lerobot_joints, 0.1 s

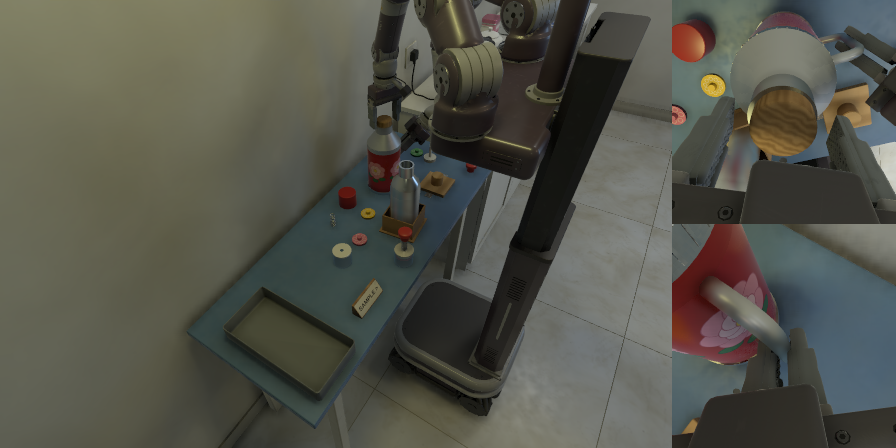R joints 23 75 51 67 -58 -50 -15, 396 -175 97, 51 49 -71, 70 -71 0, 11. L joints -38 50 21 85 0 24 11, 396 -78 271, 0 0 -100, -46 -89 0, 75. Torso joints 944. Base. Camera -188 934 982, 45 -55 -71, -82 -57 -8
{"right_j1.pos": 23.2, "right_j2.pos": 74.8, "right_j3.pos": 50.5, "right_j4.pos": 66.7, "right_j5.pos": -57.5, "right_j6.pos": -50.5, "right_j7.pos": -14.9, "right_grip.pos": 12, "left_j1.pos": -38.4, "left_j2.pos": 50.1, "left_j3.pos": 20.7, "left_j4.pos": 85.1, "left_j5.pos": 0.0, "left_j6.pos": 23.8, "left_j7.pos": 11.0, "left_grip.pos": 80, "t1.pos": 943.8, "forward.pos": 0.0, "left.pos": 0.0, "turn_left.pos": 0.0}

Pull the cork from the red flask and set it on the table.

{"right_j1.pos": 23.0, "right_j2.pos": 74.7, "right_j3.pos": 50.9, "right_j4.pos": 66.6, "right_j5.pos": -56.8, "right_j6.pos": -50.6, "right_j7.pos": -15.9, "right_grip.pos": 0, "left_j1.pos": -38.5, "left_j2.pos": 50.2, "left_j3.pos": 20.6, "left_j4.pos": 85.0, "left_j5.pos": 0.0, "left_j6.pos": 23.9, "left_j7.pos": 11.0, "left_grip.pos": 37, "t1.pos": 943.7, "forward.pos": 0.0, "left.pos": 0.0, "turn_left.pos": 0.0}
